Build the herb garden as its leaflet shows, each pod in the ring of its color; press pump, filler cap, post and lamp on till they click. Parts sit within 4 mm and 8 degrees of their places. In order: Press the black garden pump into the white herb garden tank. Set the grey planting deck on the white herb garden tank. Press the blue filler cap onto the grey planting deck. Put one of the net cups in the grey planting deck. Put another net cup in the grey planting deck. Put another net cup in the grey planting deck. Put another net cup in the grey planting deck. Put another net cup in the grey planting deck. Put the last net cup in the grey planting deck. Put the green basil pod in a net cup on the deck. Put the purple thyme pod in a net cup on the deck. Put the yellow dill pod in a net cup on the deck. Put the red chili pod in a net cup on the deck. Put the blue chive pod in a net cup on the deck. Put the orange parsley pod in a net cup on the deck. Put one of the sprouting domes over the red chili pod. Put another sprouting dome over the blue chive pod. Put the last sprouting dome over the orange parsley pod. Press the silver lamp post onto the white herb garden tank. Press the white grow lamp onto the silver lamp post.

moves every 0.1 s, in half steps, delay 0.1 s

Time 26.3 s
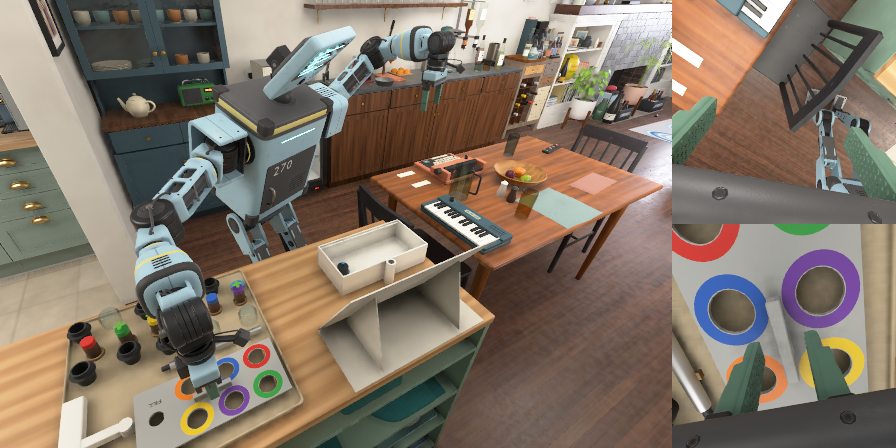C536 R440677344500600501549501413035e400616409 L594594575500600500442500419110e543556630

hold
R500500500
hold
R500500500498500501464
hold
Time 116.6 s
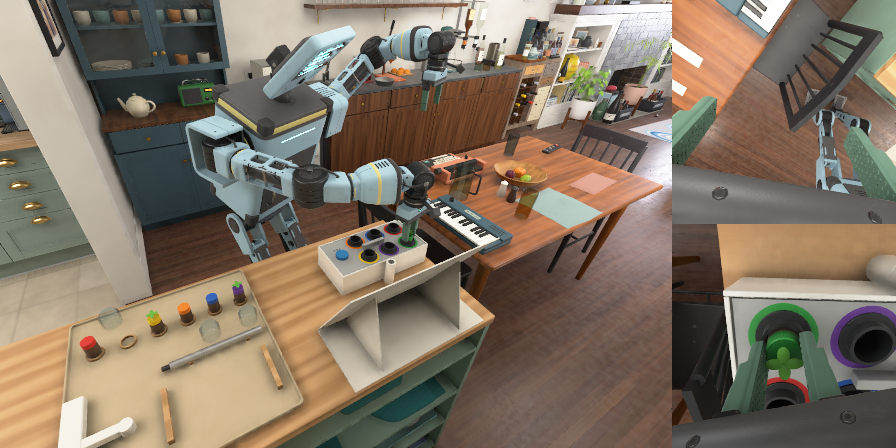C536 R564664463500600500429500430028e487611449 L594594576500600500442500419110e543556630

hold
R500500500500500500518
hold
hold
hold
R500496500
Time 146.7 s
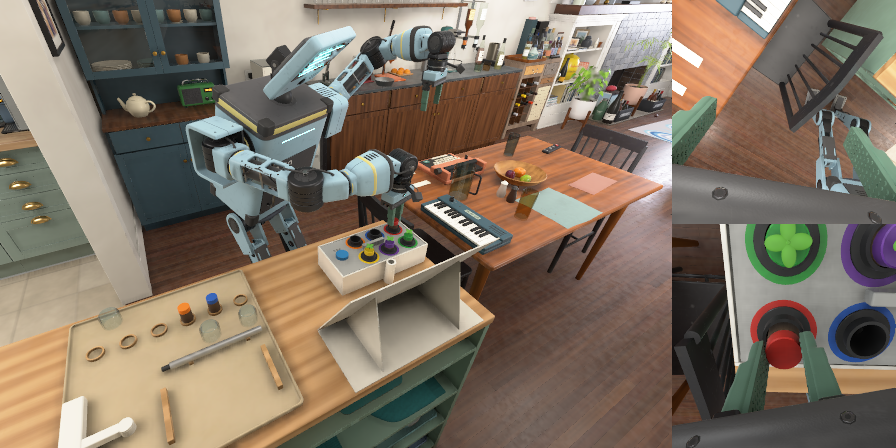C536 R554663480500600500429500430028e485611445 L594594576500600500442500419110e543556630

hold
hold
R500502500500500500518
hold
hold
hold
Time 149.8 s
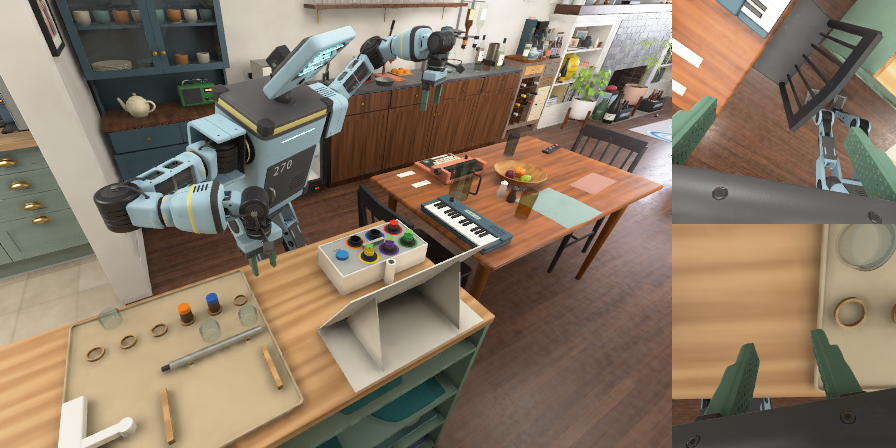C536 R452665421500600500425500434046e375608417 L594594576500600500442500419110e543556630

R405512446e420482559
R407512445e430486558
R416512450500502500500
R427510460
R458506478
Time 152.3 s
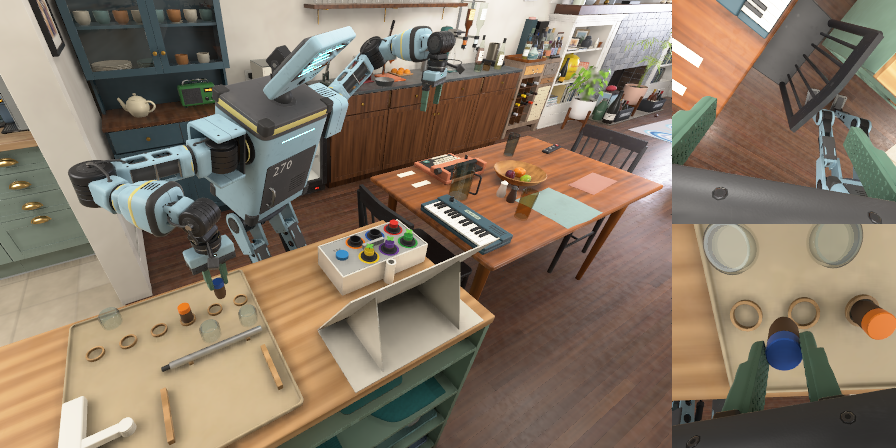C536 R429662408500600500424500435028e356603432 L593594576499600500442500419110e543556630

R592480553
R590480552502498499500
R590482552502496499500
R591482551e600510450
R593480551
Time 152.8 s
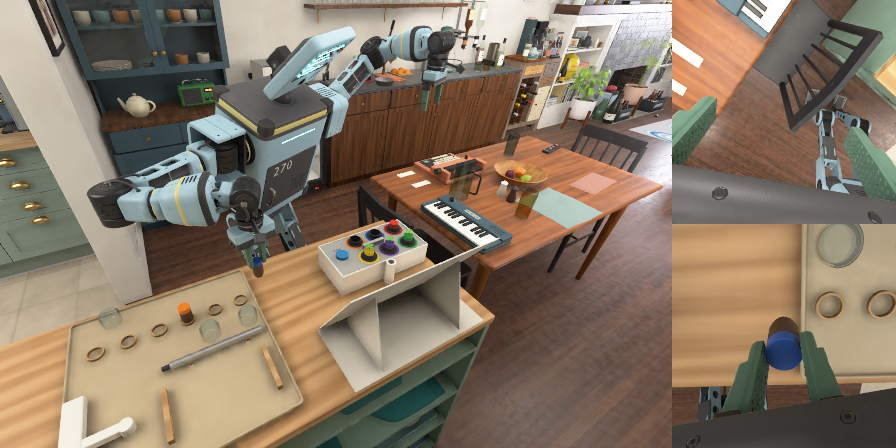C536 R453656422500600500425500434028e376607416 L594594575500600500442500419110e543556630

R591478551500498500500
R590482554
R592482553
R591484551499498498500e616496491
R591486551e614492501
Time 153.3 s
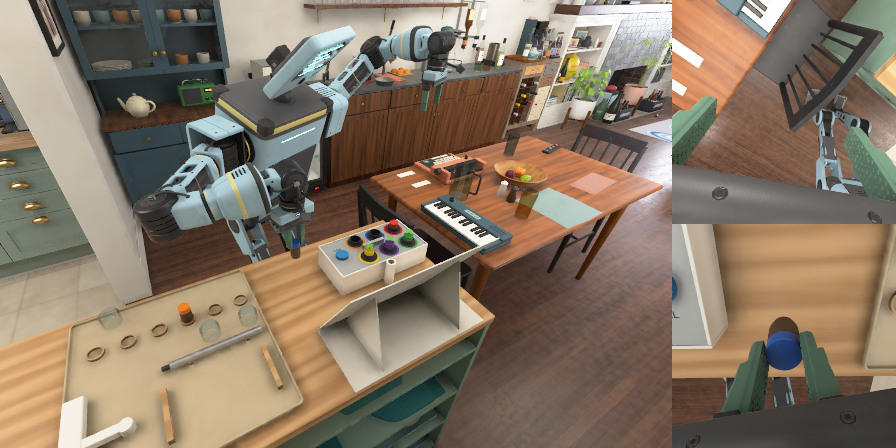C536 R478651436499600500426499433028e408609407 L594594575500600500442500419110e543556630

R592490553502498499500e613496510
R592494553502498499500e611498518
R591498551e605498525
R592498553499498498500e602498531
R592500553499496498500e599496539
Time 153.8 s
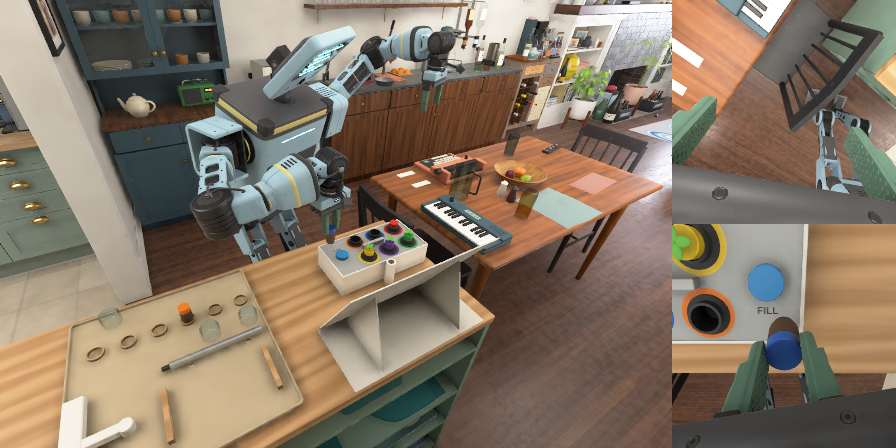C536 R504648451500600500427500432028e439608411 L594594575500600500442500419110e543556630

R591502551e592496544
R591500551e589494550
R589500550500498500500
R580500546
R567500539
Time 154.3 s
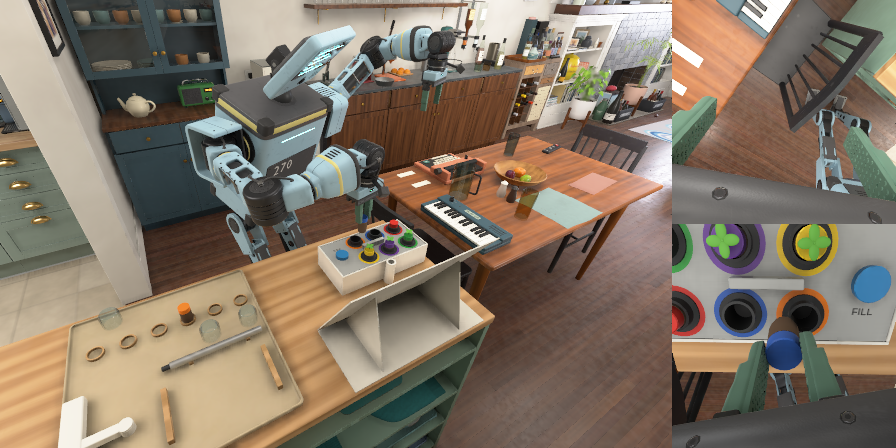C536 R528648465499600500428499430028e465607424 L594594575500600500442500419110e543556630

R539500521
R512500506
hold
hold
hold
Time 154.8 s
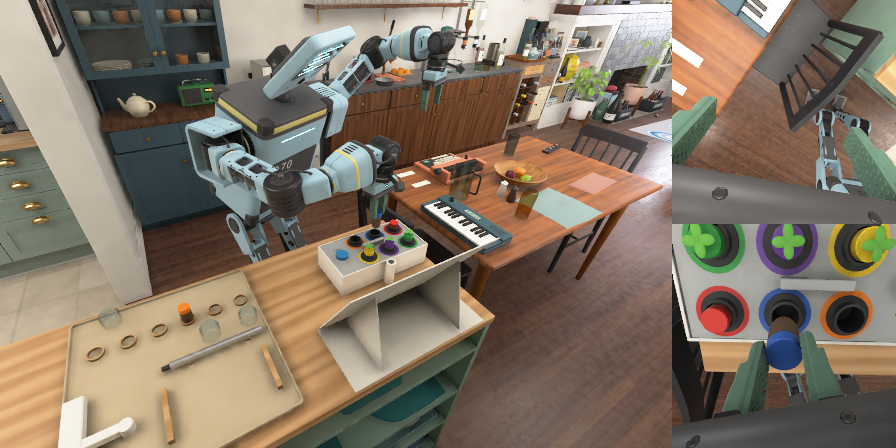C536 R538648470500600500429499430028e473606430 L594594575500600500442500419110e543556630

hold
R499524498
R501546497
R501556497
R502552499
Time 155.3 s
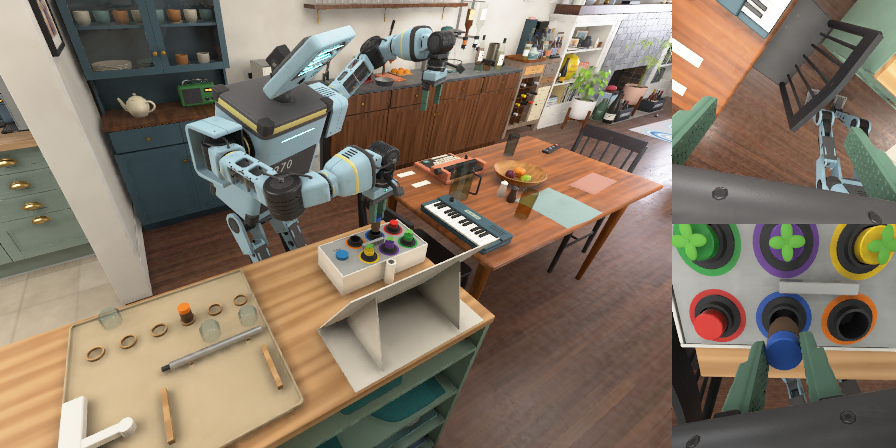C536 R538654470500600500429499430028e472609430 L594594576500600500442500419110e543556630

R498548501
R498538501e496514497
R500522500
hold
hold
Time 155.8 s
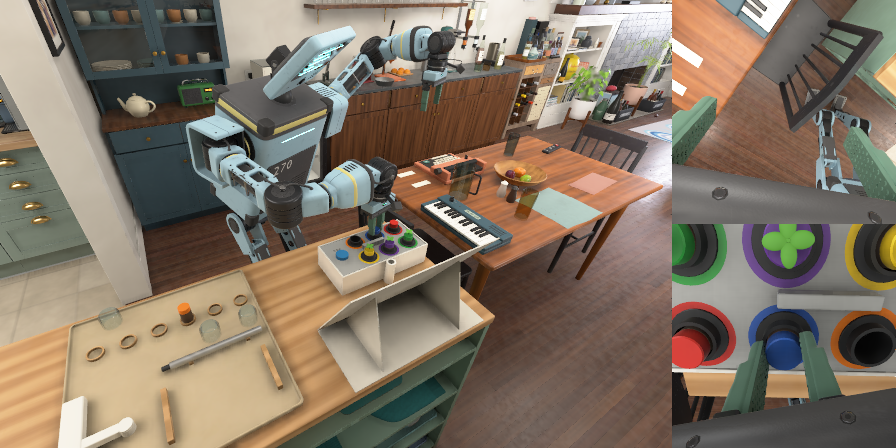C536 R538664470500600500429499430028e472614430 L594594576500600500442500419110e543556630

hold
R500502500500498500518
hold
hold
hold
R500488500
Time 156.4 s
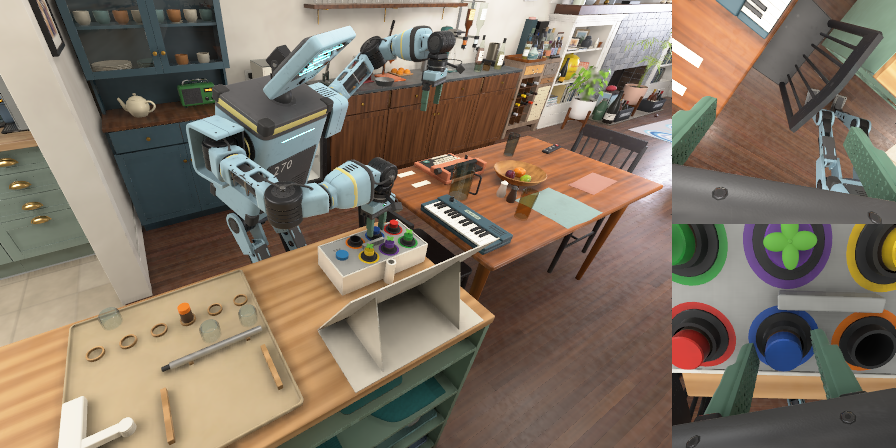C536 R538665470500600500429499429046e472614430 L594594575500600500442500419110e543556630

R500470500
R481462489
R448472470500502500500
R420486454
R406496448502502499500e413500440
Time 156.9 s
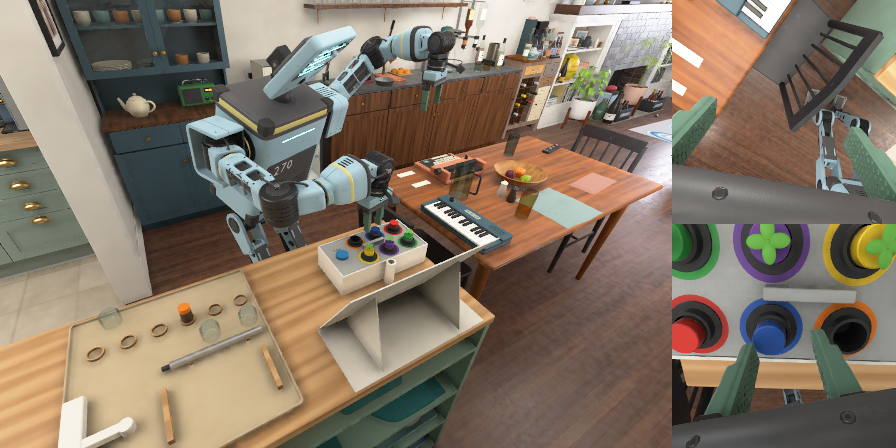C536 R533658467500600499429500430046e467612426 L594594576500600500442500419110e543556630

R402504445e404500444
R402506445501502502500e401502450
R403508447499502503500e398502458
R402510445
R405506446500502500500
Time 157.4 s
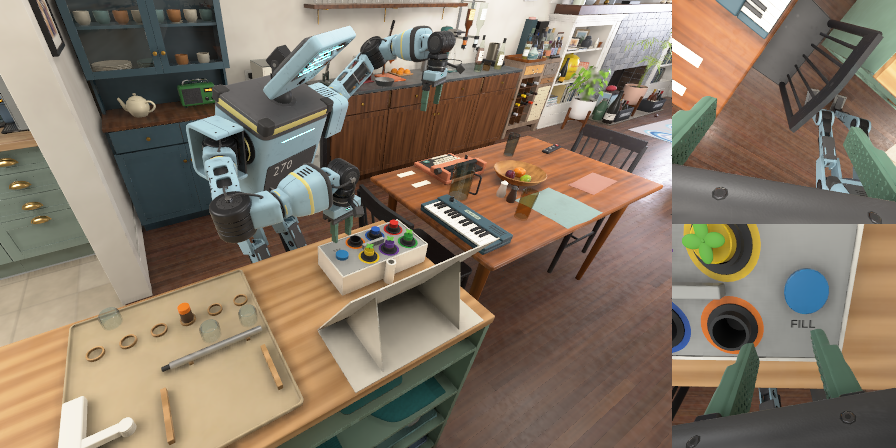C536 R507659452500600500428500431046e441612412 L594594576499600500442500419110e543556630

R403508447
R405508446501502502500
R404508444
R402510445499502503500
R405510446498502501500
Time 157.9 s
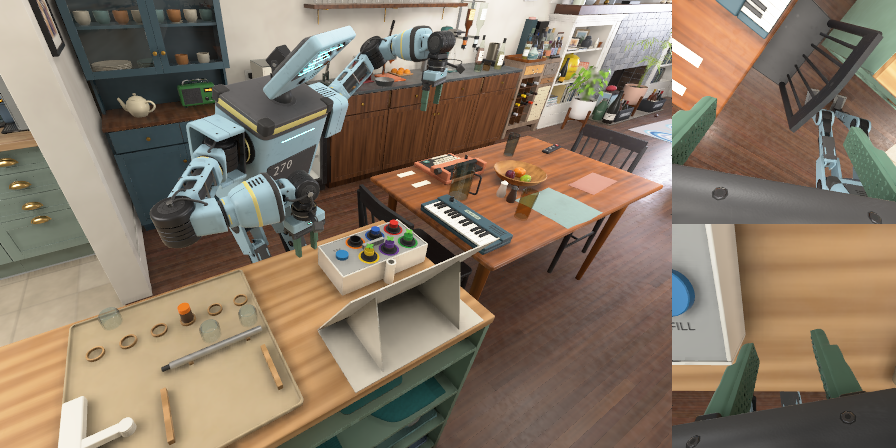C536 R481661437500600500427500432046e409612407 L594594576500600500442500419110e543556630

R405510446500502500500
R403508447500502500500
R403510447
R405510446501502502500
R405510446
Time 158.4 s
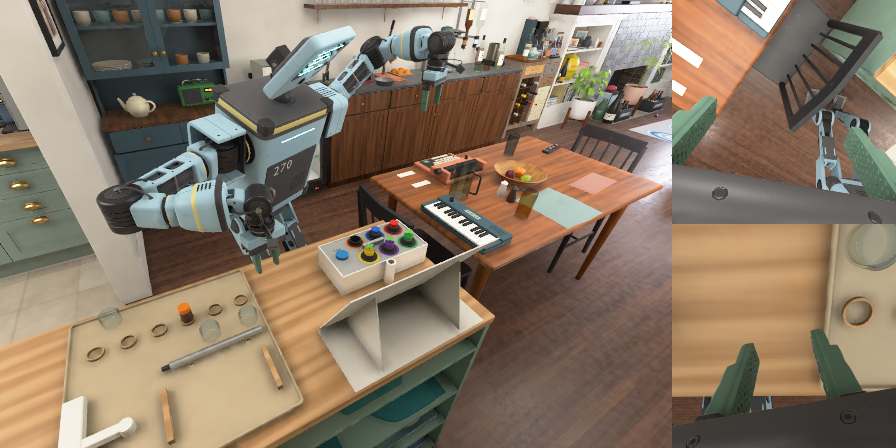C536 R455664423501600500426500433046e377608416 L594594575500600500442500419110e543556630

R404508444498502501500e413480560
R405510446498502501500
R405510446500504500500
R403510447
R405508446
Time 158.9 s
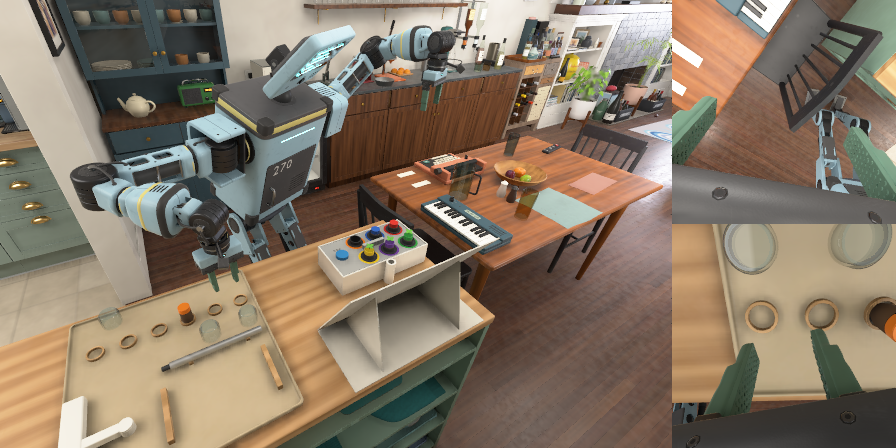C536 R429666408500600500424500435046e355603432 L593594576500600500442500419110e543555631

R409508449498502501500e463492547
R420508454e474498535
R442506468
R475502485
hold
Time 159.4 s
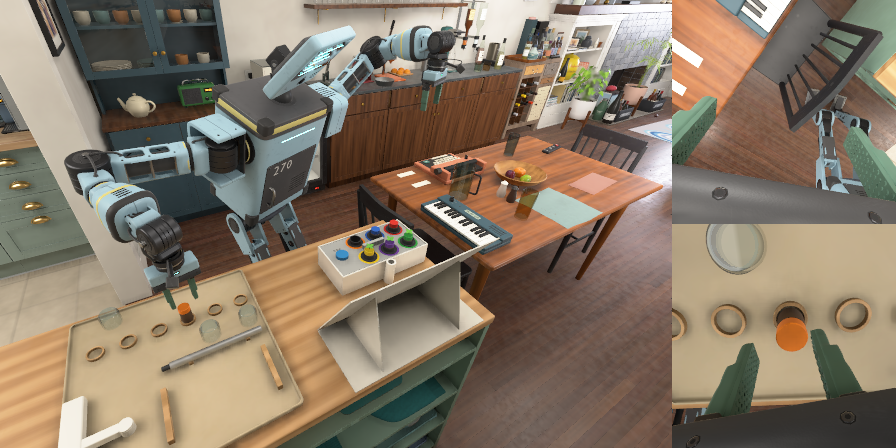C536 R406668395501600500423500436046e346600443 L593593576500600500442500419110e543556631

hold
hold
hold
R502526499
R502548499
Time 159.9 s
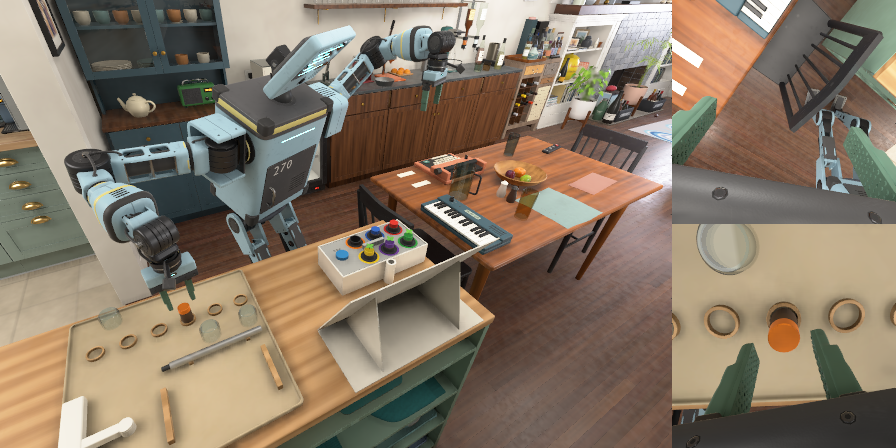C536 R406669395500600500423500436046e346600443 L594594576500600500442500419110e543556630

R500536500
R499510498
hold
hold
R500500500500500500460
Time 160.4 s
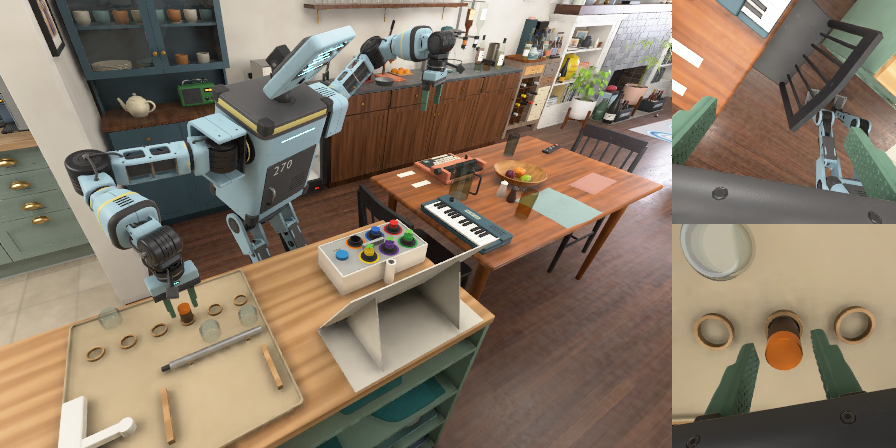C536 R406675395500600500423500436046e347600442 L594594576500600500442500419110e543556630

R500500500500500500460
R500500500500500500460
R500500500500500500470
R500496500
R504470503
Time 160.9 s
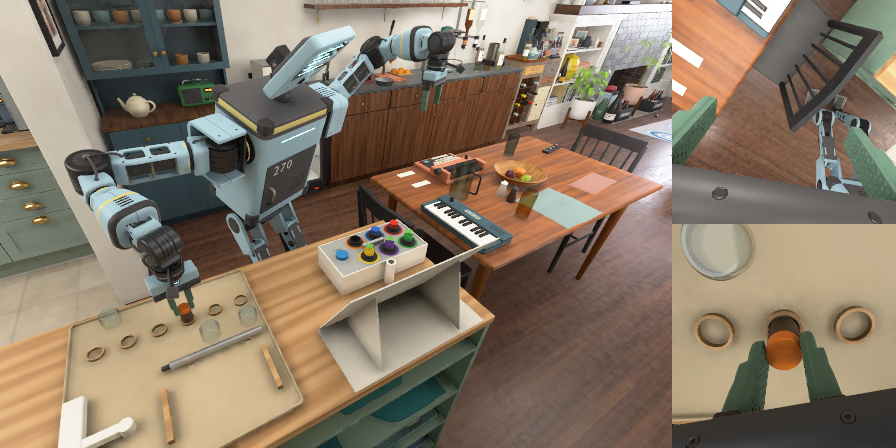C536 R406675395500600500423500436028e347600442 L594594576500600500442500419110e543556630

R512442506
R536436520500498500500e501506497
R562446537
R582464545
R589478550502498499500
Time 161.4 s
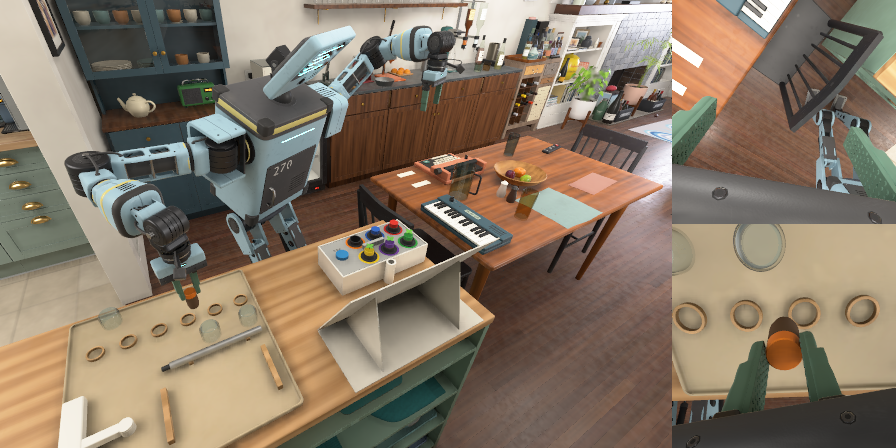C536 R413663399500600499424500435028e348600441 L593594576500600500442500419110e543556630

R591486551
R591486551500498500500
R591484551
R591484551502498499500
R591486551502498499500
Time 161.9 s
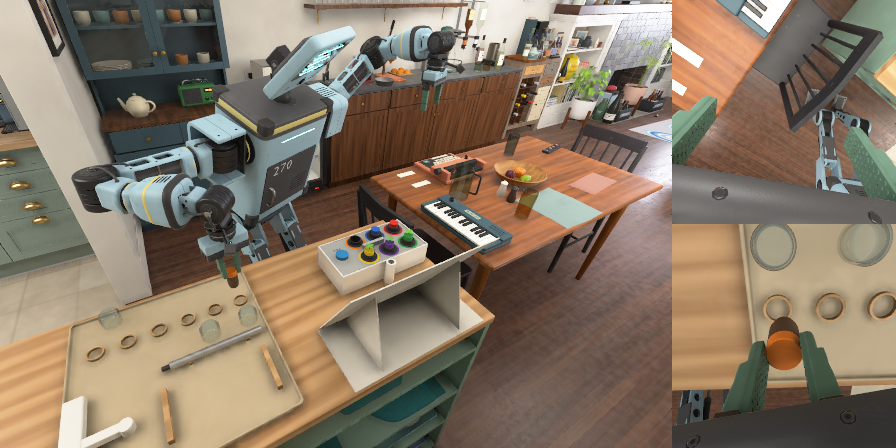C536 R438657413500600499425499434028e362603426 L594594576500600500442500419110e543556630

R590486552500498500500
R590484552500498500500
R591484551502498499500e605510456
R591484551502498499500e609504463
R591484551e615504471
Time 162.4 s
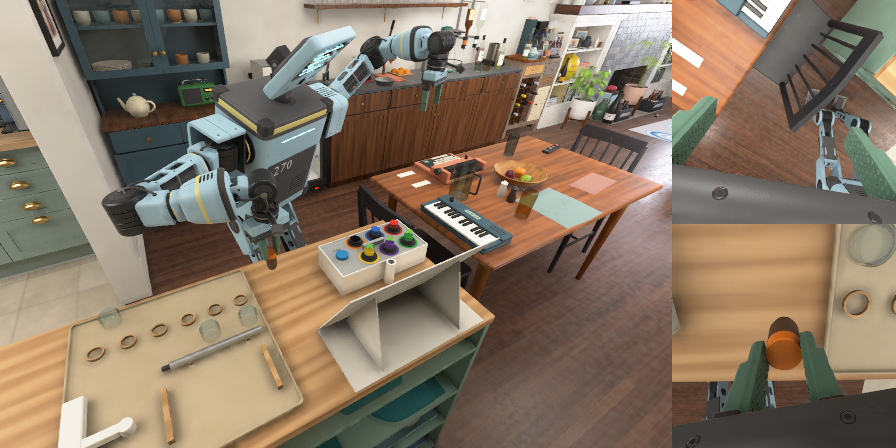C536 R463653427500600500426500433028e388609412 L594594575500600500442500419110e543556630

R590486552500498500500e619506480
R590486552e617502490
R591488551499496498500e615500500
R591492551e610498507
R590496552
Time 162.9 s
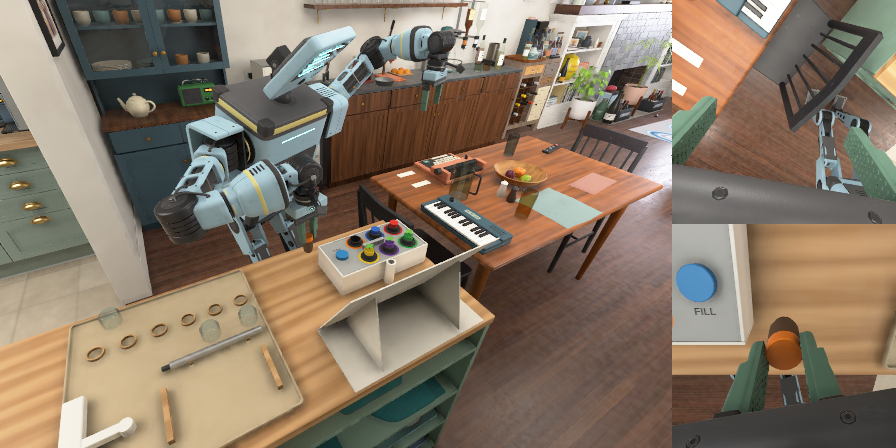C536 R487649441500600499427499431028e420609407 L594594575500600500442500419110e543556630

R591496551502498499500
R591498551
R589500550
R580500546499498498500
R565500538
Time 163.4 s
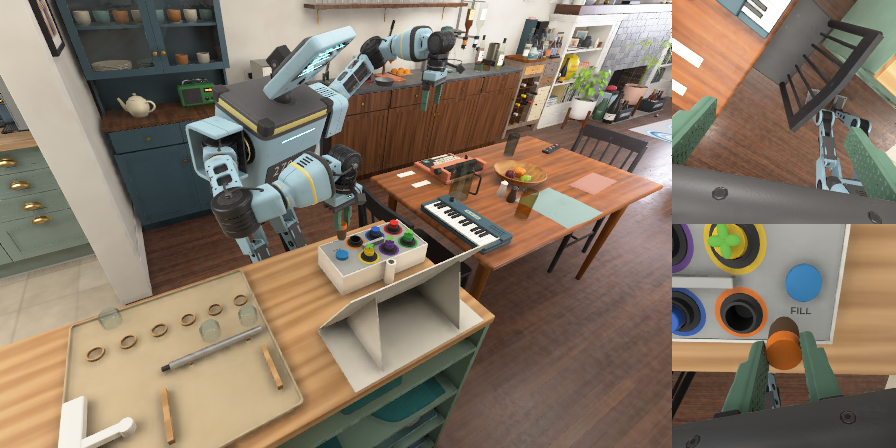C536 R512649456500600500428500430028e449609414 L594594575500600500442500419110e543556630

R537500522
hold
hold
R499500498
R500504500
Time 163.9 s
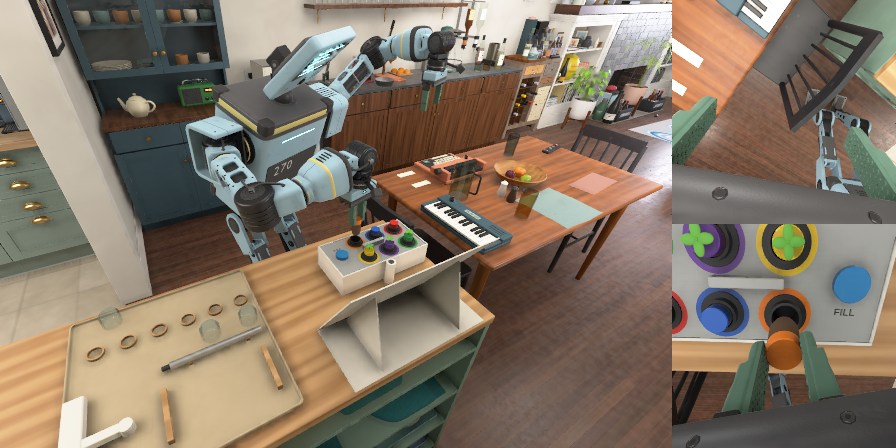C536 R521648461500600500429500430028e458609419 L594594575500600500442500419110e543556630

R500524500
R501544497e495516498
R500552496e495520498
R499552498e495522498
R498550501
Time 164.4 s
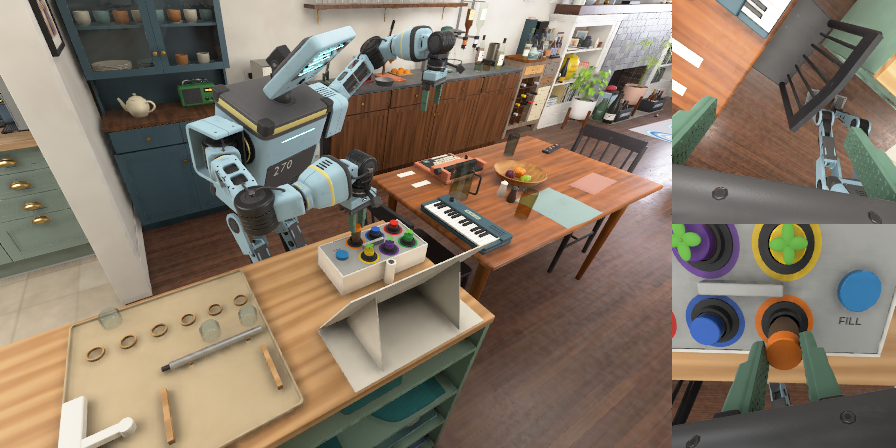C536 R521656460500600500429500430028e457612419 L594594576500600500442500419110e543556630

R500536500
R500522500
hold
hold
hold
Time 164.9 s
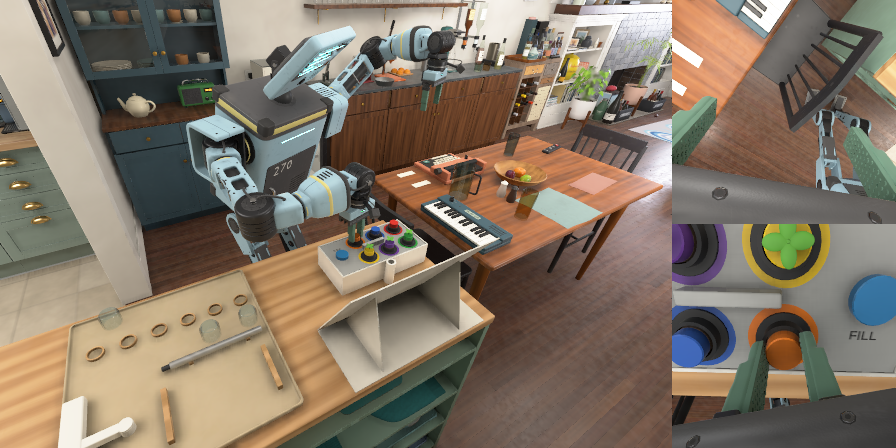C536 R521664460500600500429500430028e456616419 L593594576500600500442500419110e543556630

R500502500500500500534
hold
hold
hold
hold
hold
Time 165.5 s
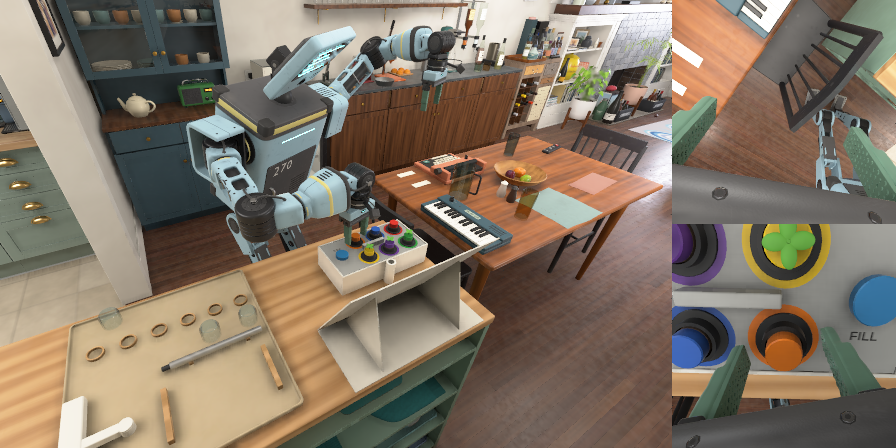C536 R521665460500600500429500430062e456616419 L594594576500600500442500419110e543556630

R500488500
R500470500
R485464487
R457472461
R434486441501502502500
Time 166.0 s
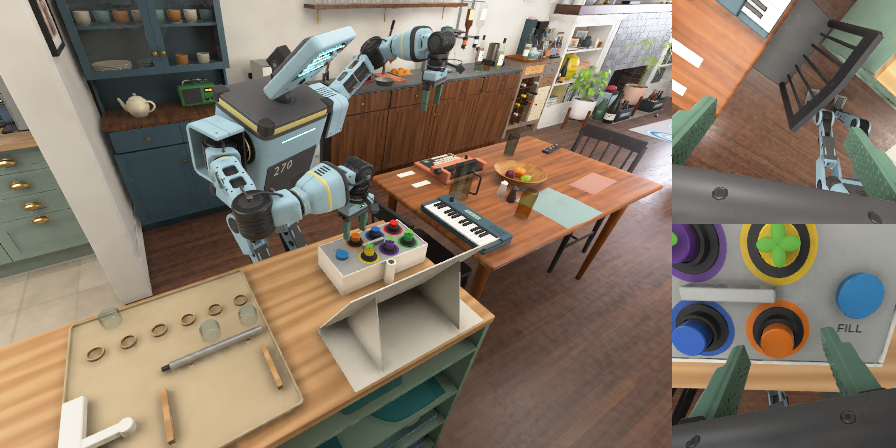C536 R519659458500600499429500430062e455614418 L594594576500600500442500419110e543556630

R423498433501504502500
R420508432e402498467
R420510432500502500500e397496474
R421510434500502500500e396498482
R420512432500504500500e395498489
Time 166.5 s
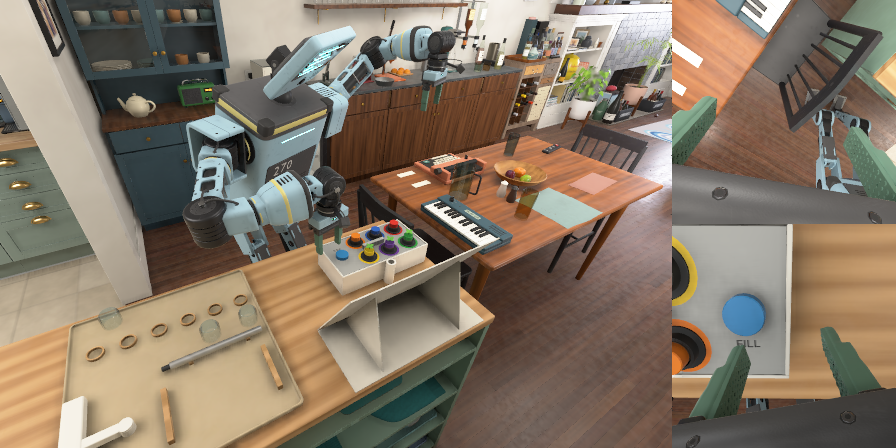C536 R498659440500600500427500431062e430613409 L594594576500600500442500419110e543556630

R420514430e398498496
R422512431e399494502
R422514431498502501500
R421516434498504501500
R420514432
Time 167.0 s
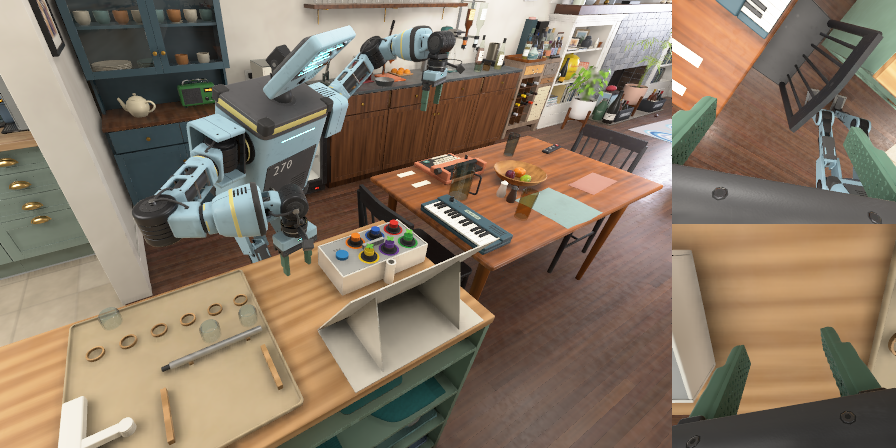C536 R476663421500600500425500433062e402612408 L594594576500600500442500419110e543556630

R420514432501502502500
R423516433501504502500
R423516433
R427514435
R435510443500502500500
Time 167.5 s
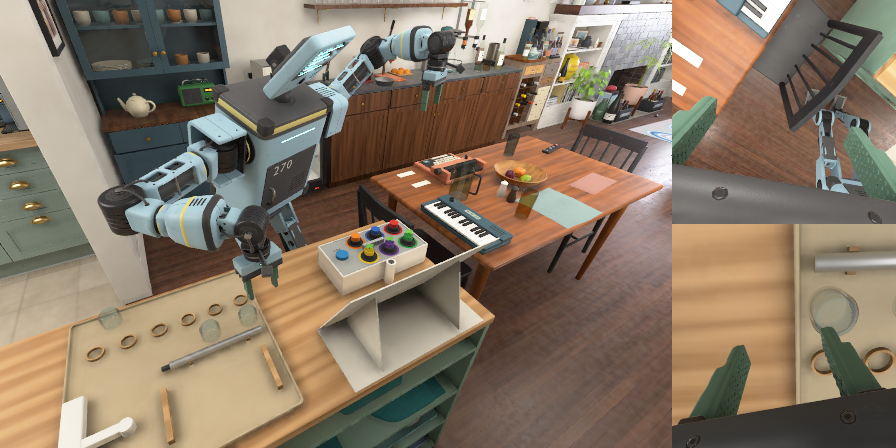C536 R455667403500600500424500435062e380610415 L594594575500600500442500419110e543556630

R454508460
R481504483
R496500497
hold
R500500500
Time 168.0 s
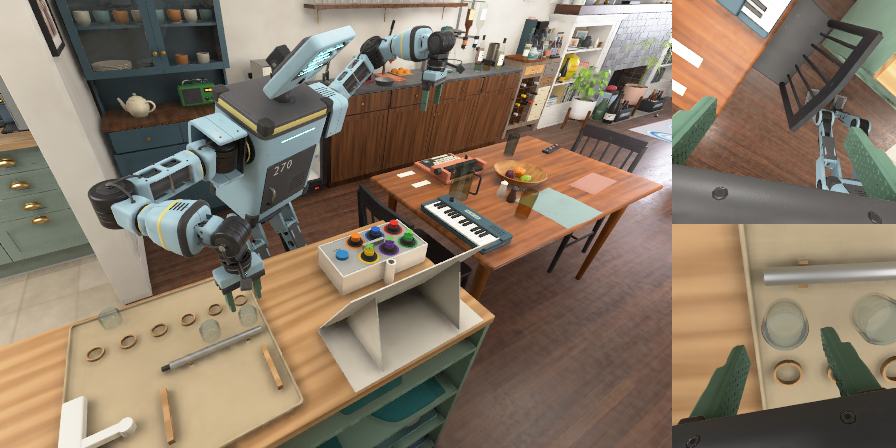C536 R447669396500600500423500436062e373608418 L594594576500600500442500419110e543556630

R500514500
R498538501
R498556501
R499560498
R500546500
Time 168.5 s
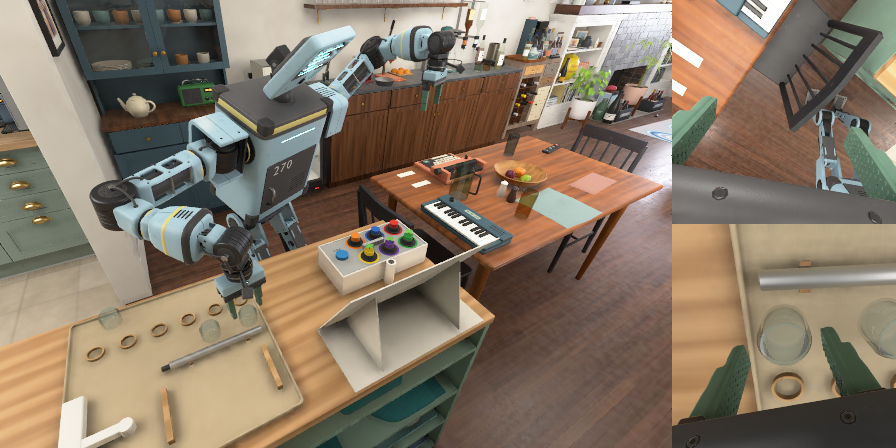C536 R447677396500600501423500436062e374609418 L594594575500600500442500419110e543556630

R500522500
hold
hold
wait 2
R500500500500500500460
R500500500500500500460
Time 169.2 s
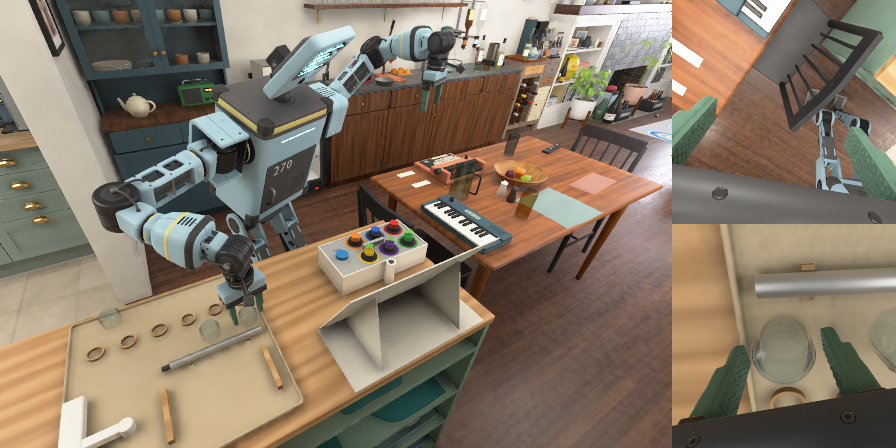C536 R447682396500600500423500436061e375610418 L594594575500600500442500419110e543556630

R500500500500500500460
R500500500500500500490
R503482501500500500490
R504450505500500500490
R519432517
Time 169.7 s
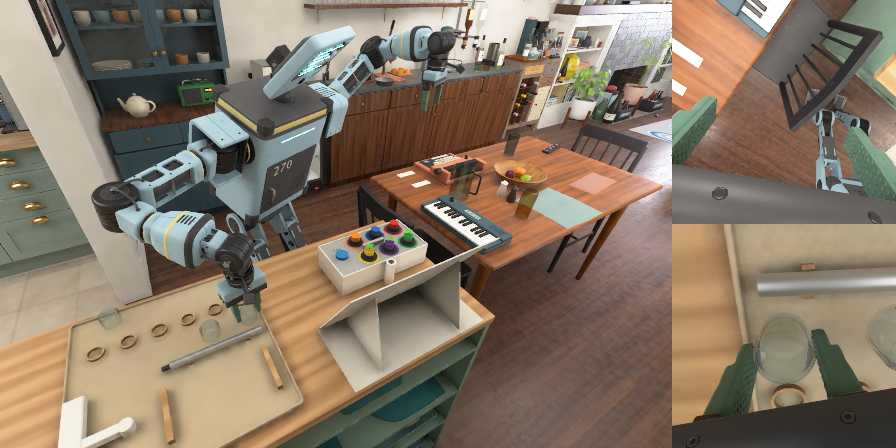C536 R447679396500600500423500436047e374609418 L594594575500600500442500419110e543556630

R547436537500498500500
R570448553
R580464559500498500500e566508471
R584472564500498500500e576506470
R585472566e584506473
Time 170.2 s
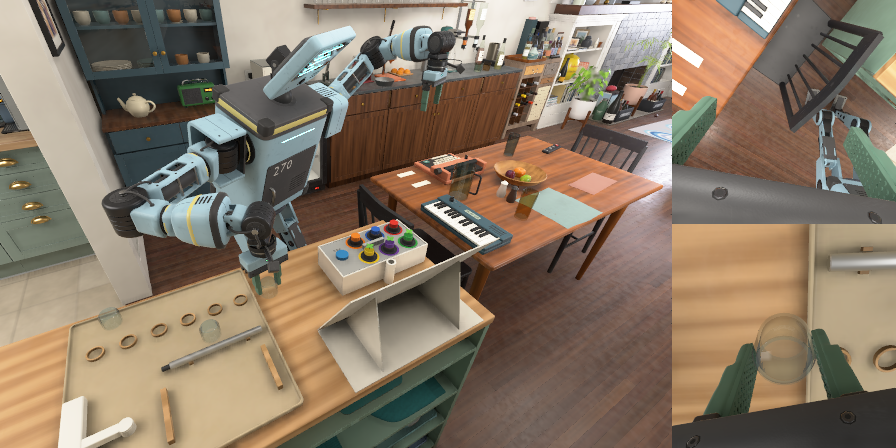C536 R463665408500600500424500435047e383610413 L594594575499600500442500419110e543556630

R583472566500498500500
R583474566
R585476566502498499500
R584476564502498499500
R584476564500498500500e604494499
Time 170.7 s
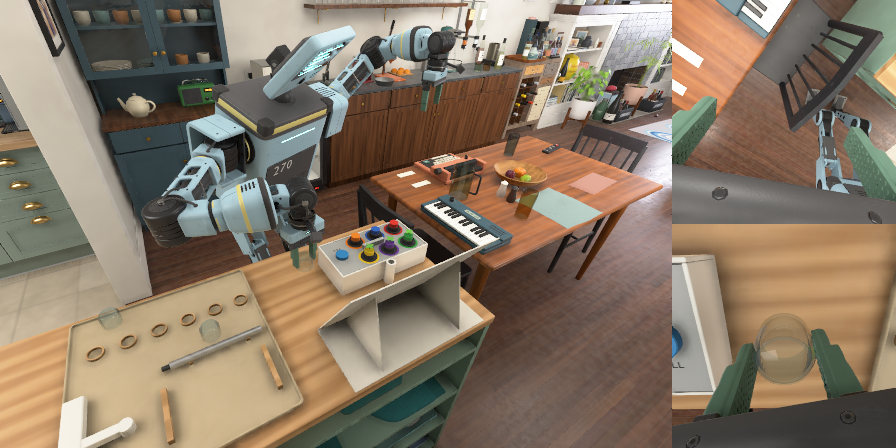C536 R486657426500600500425500433047e408612408 L594594575500600500442500419110e543556630

R585476566e605490507
R585478566500498500500e604490514
R585478566
R583482566502498499500
R585482566
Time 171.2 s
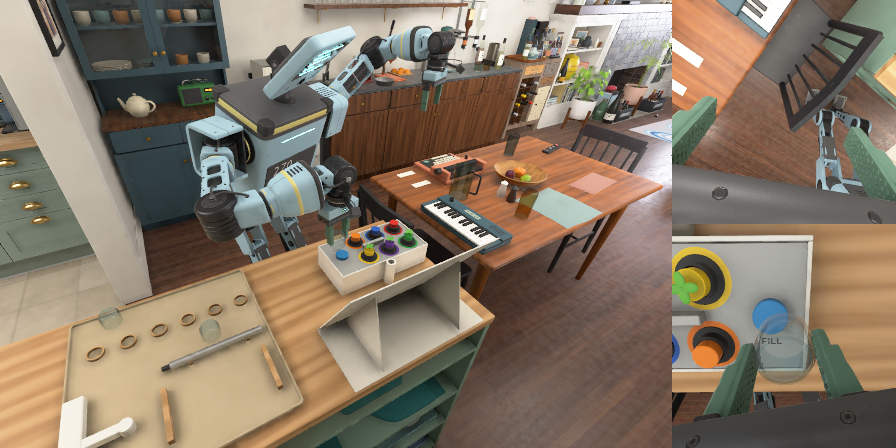C536 R509651444499600500426499432047e437610410 L594594575500600500442500419110e543556630

R585488566499498498500
R585496566499498498500
R586504567e586492554
R586508567500498500500
R586508567
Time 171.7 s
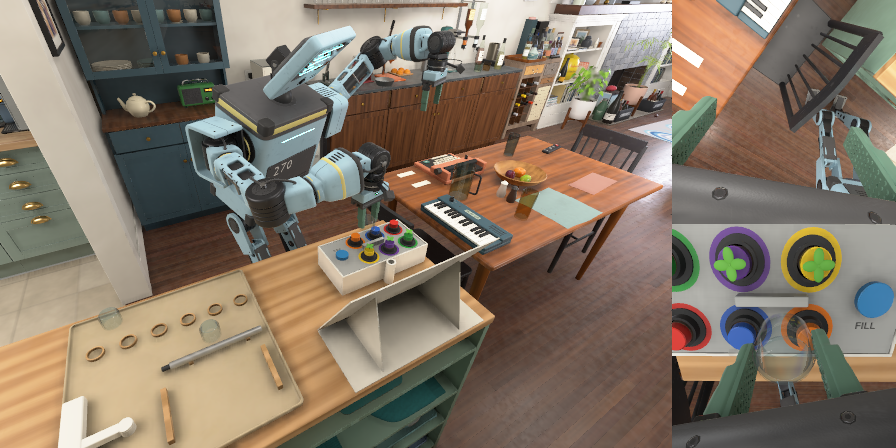C536 R532650462499600500427500431047e463608423 L594594575500600500442500419110e543556630

R585510566499498498500
R580512559
R569516551501498497500
R549514536
R520508515499498498500
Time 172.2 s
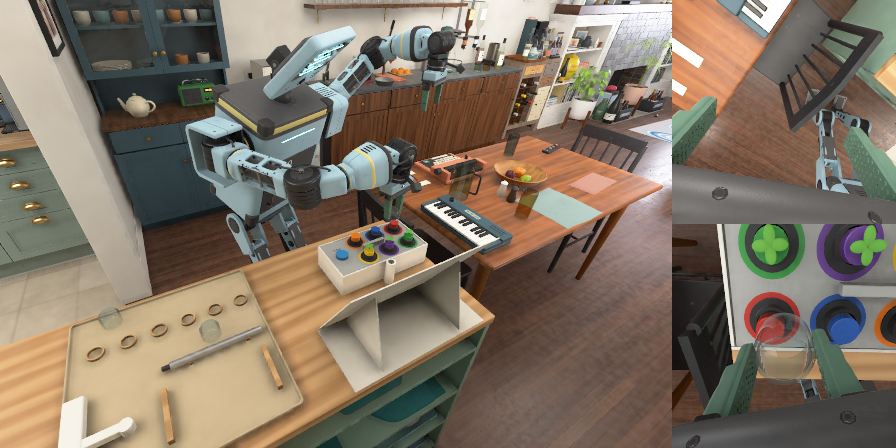C536 R553653479499600500429500430047e483608443 L594594576500600500442500419110e543556630

R504502500
R499500498
hold
R500512500
R500534500e498512496
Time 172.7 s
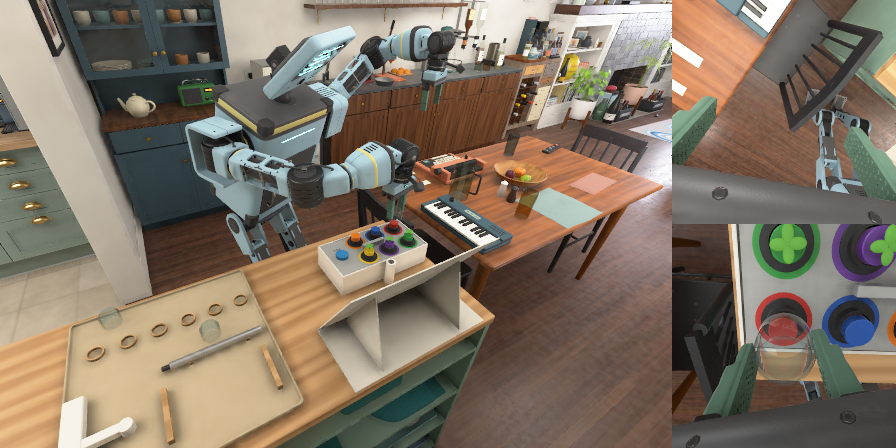C536 R554654480500600500429500430047e485608445 L594594575500600500442500419110e543556630

R499548498e496518497
R499544498
R500530500
R500516500
hold
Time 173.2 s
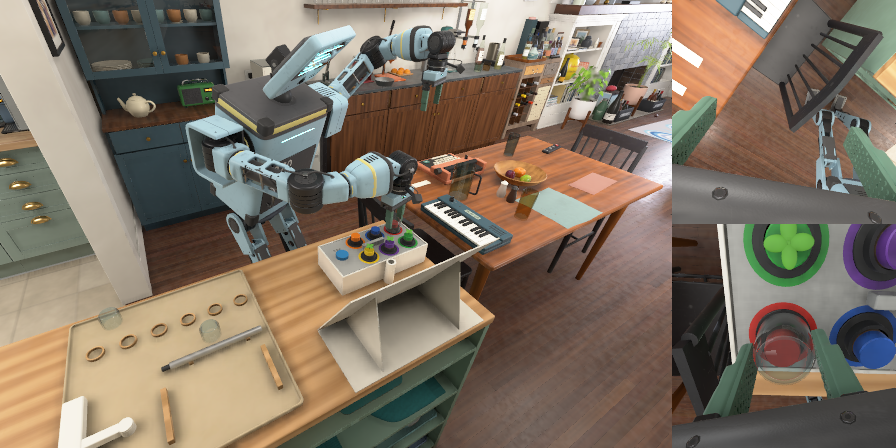C536 R554664479500600500429500429047e485613445 L594594575500600500442500419110e543556630

hold
hold
R500500500500500500516
hold
hold
hold
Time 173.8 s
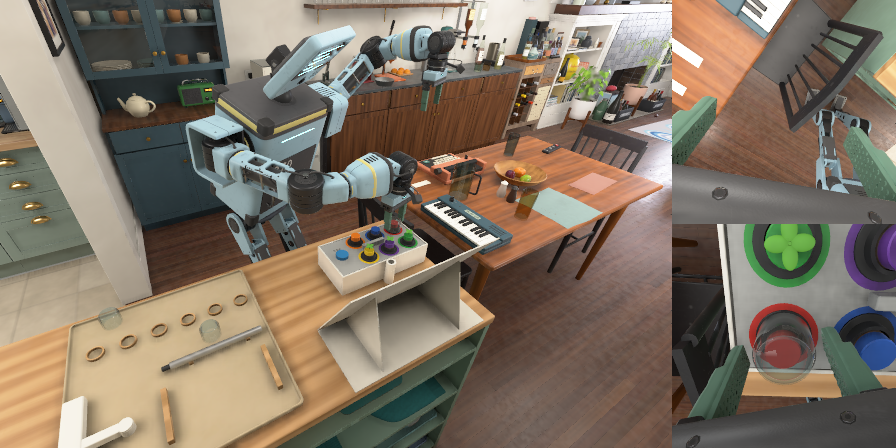C536 R554664479500600500429500430063e485613445 L594594576500600500442500419110e543556630

R500484500
R500458500
R483450488
R452464465500502500500
R427480444
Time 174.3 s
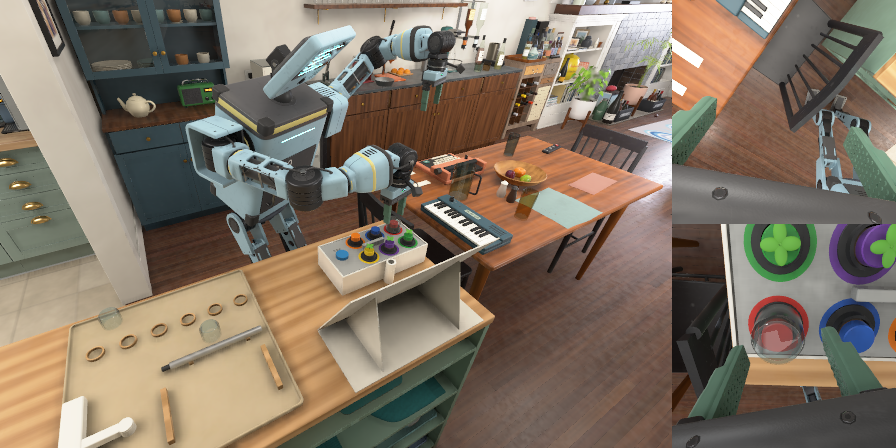C536 R552656478500600499429500430063e484610444 L594594576500600500442500419110e543555630

R416492436e430500419
R413498435501502502500e423500424
R411500434e417504429
R411500436e412504438
R411504434501502502500
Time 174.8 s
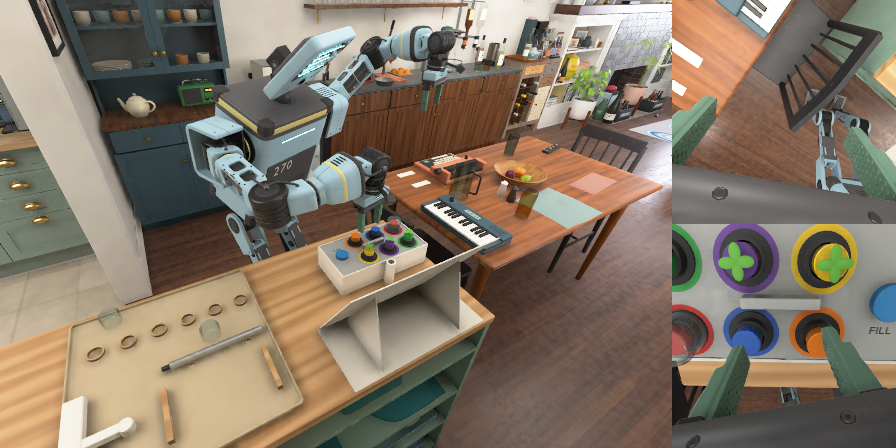C536 R529654461501600500428500431063e465610423 L594594576500600500442500419110e543556630

R412504433
R411510434
R413510435500502500500
R413512435
R411514436499502503500e396498477
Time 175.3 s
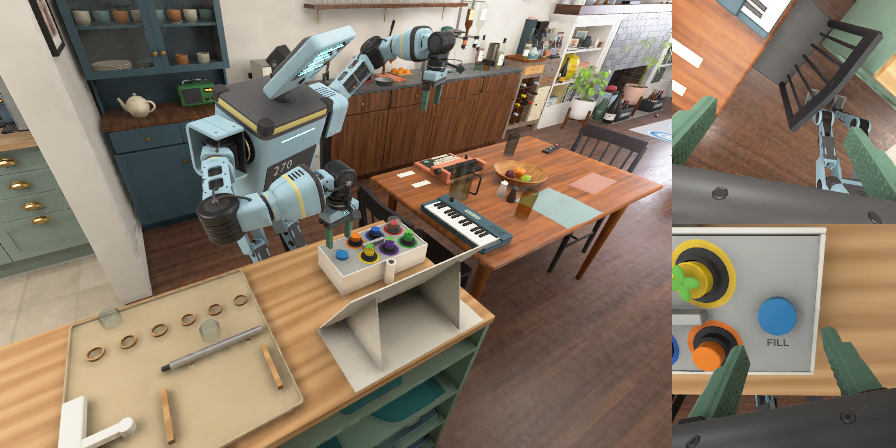C536 R505656443501600500427501432063e438612411 L594594575500600500442500419110e543556630

R413514435499502503500e396494486
R415512434e395496493
R413512435500502500500e392496501
R411516436e395496508
R414512437500502500500
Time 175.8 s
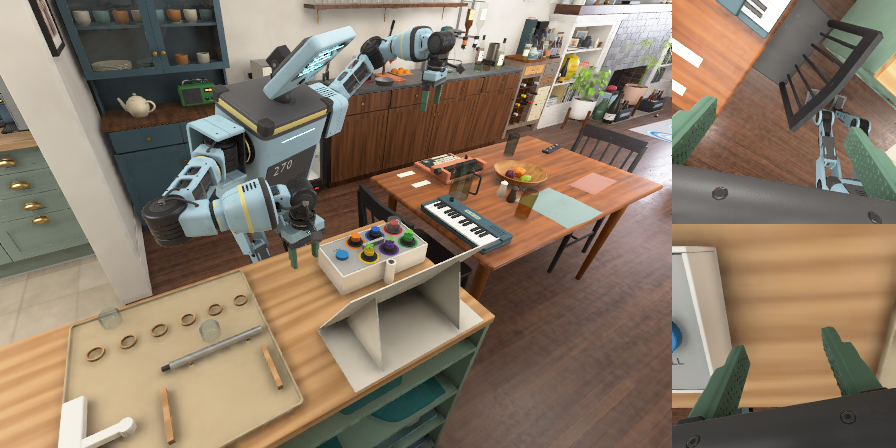C536 R481660425500600500426500433063e409612407 L594594575499600500442500419110e543556630

R413514435
R413514435
R413514435498502501500
R414514437
R414514437500502500500
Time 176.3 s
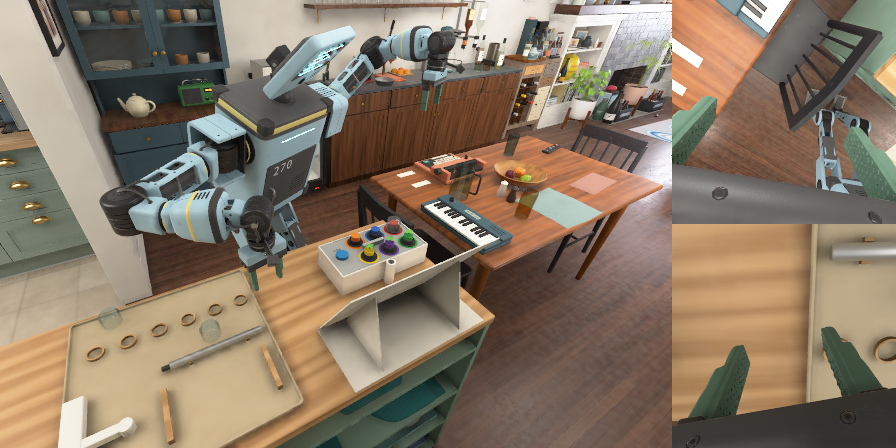C536 R458663408500600500425500434063e382609414 L594594575500600500442500419110e543556630

R413514435
R413514435500502500500
R413514435
R418512440499502503500
R428510448e472498520
